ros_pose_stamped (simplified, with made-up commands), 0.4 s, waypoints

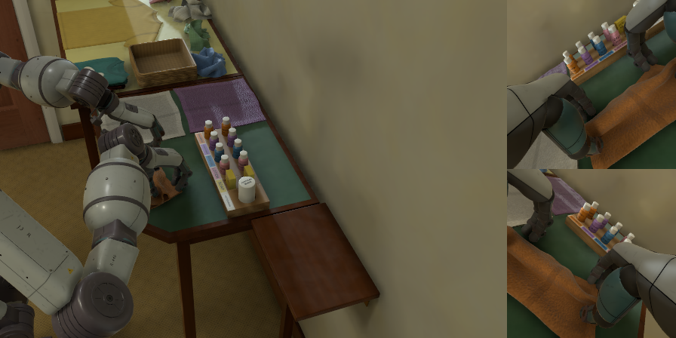R 550 -10 29, -1 0 -100, 96 28 -1, 45, tips 21 25 153, 30 91 154, 6 90 154. L 520 168 30, 0 -1 -100, -100 0 0, 45, tips 21 -25 153, 30 -90 155, 6 -91 155. Base. Camera 379 -1128 1134, 26 68 -68, 94 -33 3
right_pose: {position: {x: 0.5496, y: -0.0099, z: 0.0293}, orientation: {x: -0.601, y: -0.799, z: 0.003, w: 0.006}}
right_gripper: {position: 0.0447}
right_thumb: {thumb_x: 0.0213, thumb_y: 0.0253, thumb_z: 0.1532}
right_index: {index_x: 0.0300, index_y: 0.0906, index_z: 0.1543}
right_middle: {middle_x: 0.0057, middle_y: 0.0901, middle_z: 0.1544}
left_pose: {position: {x: 0.5195, y: 0.1684, z: 0.0299}, orientation: {x: 0.706, y: -0.708, z: 0.003, w: 0.002}}
left_gripper: {position: 0.0449}
left_thumb: {thumb_x: 0.0214, thumb_y: -0.0252, thumb_z: 0.1529}
left_index: {index_x: 0.0295, index_y: -0.0904, index_z: 0.1545}
left_middle: {middle_x: 0.0059, middle_y: -0.0905, middle_z: 0.1547}
base: {forward: 0.0000, left: 0.0000, turn_left: 0.000}

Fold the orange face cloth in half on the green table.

right_pose: {position: {x: 0.5582, y: -0.0070, z: 0.0298}, orientation: {x: -0.601, y: -0.799, z: 0.002, w: 0.005}}
right_gripper: {position: 0.0452}
right_thumb: {thumb_x: 0.0213, thumb_y: 0.0254, thumb_z: 0.1532}
right_index: {index_x: 0.0297, index_y: 0.0914, index_z: 0.1549}
right_middle: {middle_x: 0.0057, middle_y: 0.0906, middle_z: 0.1546}
left_pose: {position: {x: 0.5284, y: 0.1685, z: 0.0307}, orientation: {x: 0.706, y: -0.708, z: 0.003, w: 0.002}}
left_gripper: {position: 0.0447}
left_thumb: {thumb_x: 0.0216, thumb_y: -0.0247, thumb_z: 0.1532}
left_index: {index_x: 0.0296, index_y: -0.0908, index_z: 0.1542}
left_middle: {middle_x: 0.0059, middle_y: -0.0910, middle_z: 0.1543}
base: {forward: 0.0000, left: -0.0001, turn_left: 0.000}
